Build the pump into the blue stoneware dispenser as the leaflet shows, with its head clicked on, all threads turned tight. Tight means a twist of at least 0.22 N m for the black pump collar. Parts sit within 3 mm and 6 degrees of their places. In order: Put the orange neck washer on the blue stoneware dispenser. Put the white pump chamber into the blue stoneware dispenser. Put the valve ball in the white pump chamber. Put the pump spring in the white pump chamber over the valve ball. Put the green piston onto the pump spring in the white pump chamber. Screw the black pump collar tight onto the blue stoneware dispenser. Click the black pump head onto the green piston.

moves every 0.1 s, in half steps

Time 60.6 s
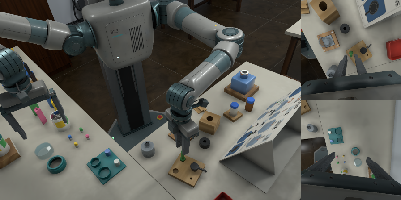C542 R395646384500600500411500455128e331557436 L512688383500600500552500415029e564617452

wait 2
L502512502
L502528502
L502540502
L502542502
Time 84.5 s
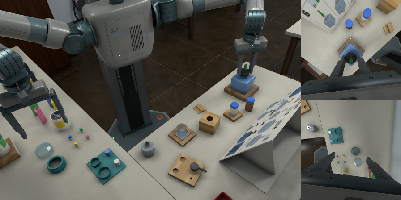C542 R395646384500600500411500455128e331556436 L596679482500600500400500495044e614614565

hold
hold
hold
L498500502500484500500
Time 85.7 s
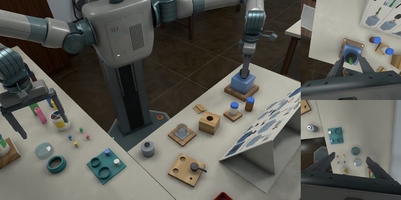C542 R395645384500600500411500455128e331555435 L596679482500600500463500407056e614614565

L498498502500360500500
L498498502500360500500
L500498502498360500500
L500498502498362500500
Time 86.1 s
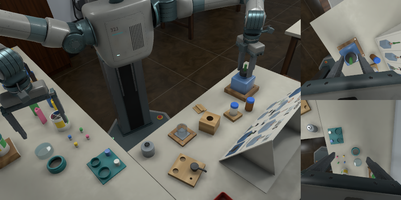C542 R395646384500600500411500455128e331555435 L596679482500600500546500411056e614614565

Re502500498 L500498502500362500500e500496498
L498500502500362500500
L500498500500360500500
L498498500500360500500
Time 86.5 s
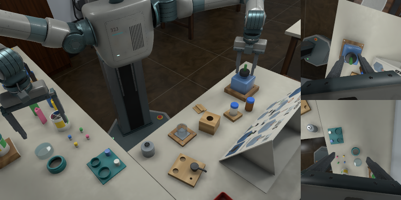C542 R395646384500600500411500455128e331555435 L596679482500600500591500458056e614614565

L500498502500362500500
L498498502500362500500
Re502500498 L500498502500362500500e500496498
L498498502500376500500
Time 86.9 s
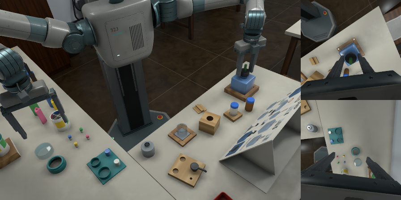C542 R395646384500600500411500455128e331555435 L596679482500600500592500540056e614614565

L500498502500416500500
L498498502500456500500
hold
hold
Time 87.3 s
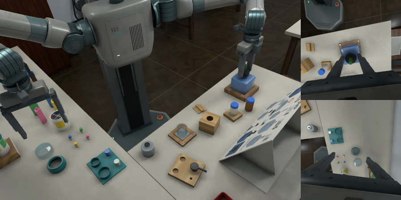C542 R395646384500600500411500455128e331555435 L596679482500600500577500564056e614614566

hold
L500500502500500500482
hold
hold
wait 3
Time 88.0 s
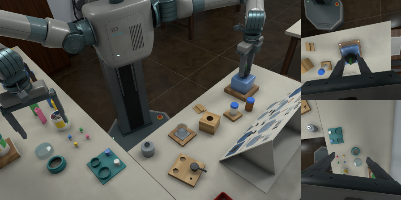C542 R395646384500600500411500455128e331555435 L596679482500600500577500564044e614614565

L498498500500514500500
L498498500500554500500
L498498500500594500490
L498498502498622500500
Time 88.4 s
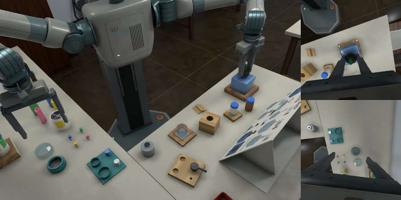C542 R395645384500600500411500455128e331555435 L597679482500600500585500553044e614614565

L498498502498634500500
Re502500498 L498498502500638500500e500496500
L498498502500638500500
L498498502500638500500
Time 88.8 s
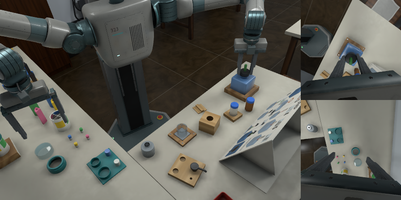C542 R395646384500600500411500455128e331555436 L597679482500600500599500484044e614614565

L498498502500640500500
L498498502500640500500
L498498502500640500500
L498498502500638500500
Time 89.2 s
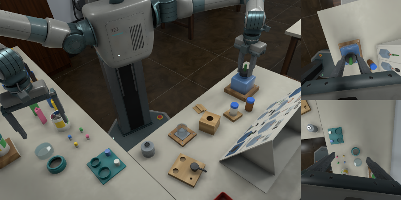C542 R395646384500600500411500455128e331555436 L597680482500600500553500415044e614614565

Re502500498 L498498502500638500500e500496500
L498498502500640500500
L498498502500640500500
L498498502500640500500
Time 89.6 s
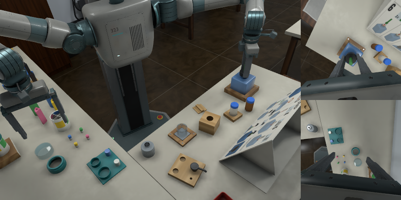C542 R395646384500600500411500455128e331555436 L597680482500600500490500401044e614614565

L498498502500638500500
L498498504500638500500
Re502500498 L498498504500638500500e500496498
L498498504502640500500
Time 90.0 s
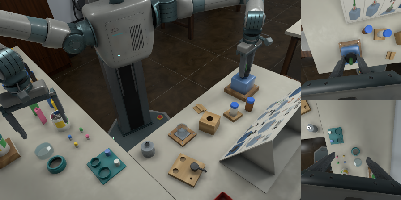C542 R395646384500600500411500455128e331555436 L597680482500600499419500442044e614614566

L498498504502624500500
L498498502502586500500
hold
hold
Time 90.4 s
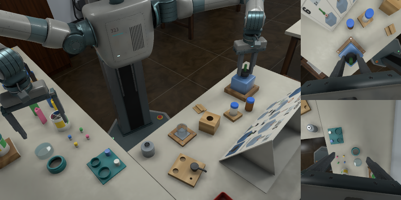C542 R395645384500600500411500455128e331555436 L597680482500600500400500492044e614614566

hold
hold
L498496502500500500512
hold
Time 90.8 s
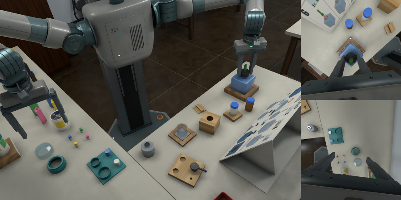C542 R395645384500600500411500455128e331555436 L597680482500600500400500494044e614614565

hold
hold
L500498502500498500500
L500500502500466500500
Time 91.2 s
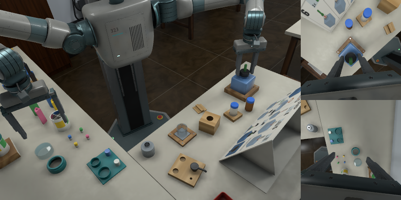C542 R395646384500600500411500455128e331555436 L596680482500600500400500494056e614614565

L500500502500426500500
L500498502500388500500
L500498502500370500500
L498498502500364500500
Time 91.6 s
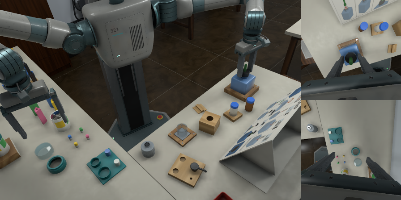C542 R395646384500600500411500455128e331555436 L596680482500600500419500441056e614614565

Re502502496 L498498502500362500500e500494498
L498498502500362500500
L500498502500362500500
L500498502500362500500
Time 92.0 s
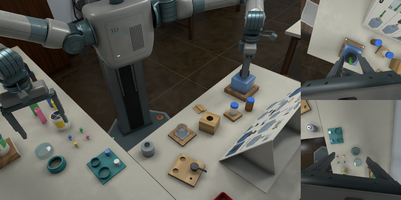C542 R395646384500600500411500455128e331556436 L596680482500600500481500402056e614614565

L500498502498360500500
L498498502498360500500
L498498502498360500500
L498498502500362500500e499496494
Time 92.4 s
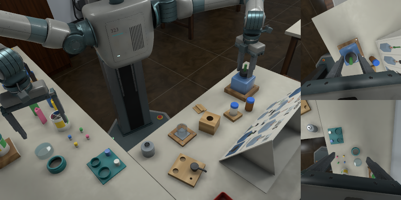C542 R395646384500600500411500455128e331556436 L596680482500600500546500411056e614614566

L500498500500362500500
L500498500500362500500
L500500502500360500500
L498498502500360500500
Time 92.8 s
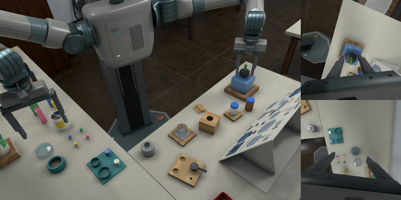C542 R395646384500600500411500455128e331556436 L596680482500600500597500476056e614614565

L498498502500360500500
L498498502498362500500e498496500
L500498502498364500500
L500498502500396500500
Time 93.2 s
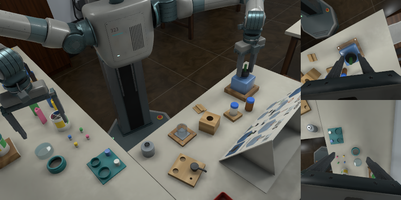C542 R395645384500600500411500455128e331555436 L596680482500600500592500540056e614614565

L500498502500436500500
hold
hold
hold
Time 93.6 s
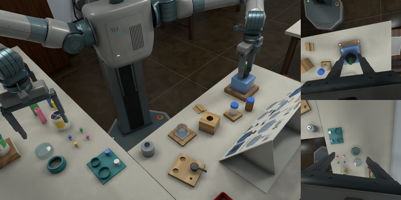C542 R395646384500600500411500455128e331555435 L596680482500600500577500564056e614614565

L498498502500500500482
hold
hold
hold
L498498502500504500500
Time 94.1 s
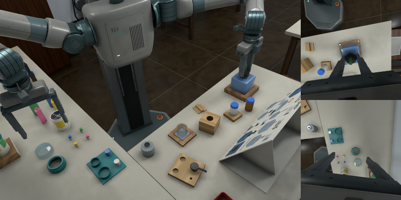C542 R395646384500600500411500455128e331555435 L596680482500600500577500564044e614614566

L498500502500536500500
L498500502500578500490
L498500502500616500500
L498500502500636500500
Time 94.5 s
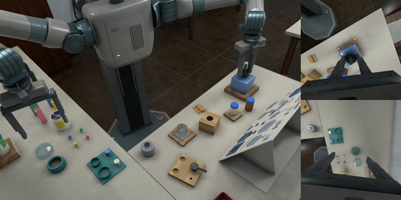C542 R395646384500600500411500455128e331555435 L596680482500600500593500537044e614614565

Re502500498 L498500500500642500500e500496496
L498500500500646500500
L498500502500646500500
L498500502500646500500
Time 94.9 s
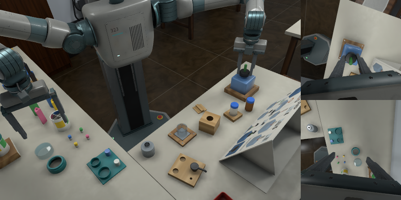C542 R395646384500600500411500455128e331556436 L597680482500600500592500461044e614614565

L498500502500646500500
L498500502500646500500
L498500502500646500500
Re502500498 L498500502500646500500e500496498
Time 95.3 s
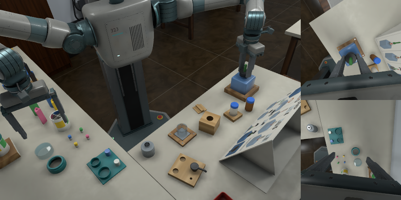C542 R395645384500600500411500455128e331555436 L597680482500600500528500404044e614614565

L498500502500646500500
L498500502500646500500
L498500502500646500500
L498500502500644500500
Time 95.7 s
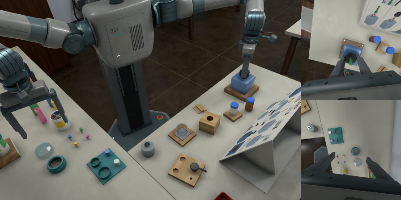C542 R395646384500600500411500455128e331556436 L597680482500600500460500409044e614614565

L498500502500620500500
L498500502500592500500
L498500502500566500500
L498500502500550500500
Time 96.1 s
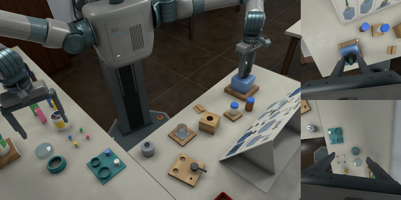C542 R395646384500600500411500455128e331556436 L597680482500600500414500448044e614615565

L498500502500536500500
hold
hold
L498500504
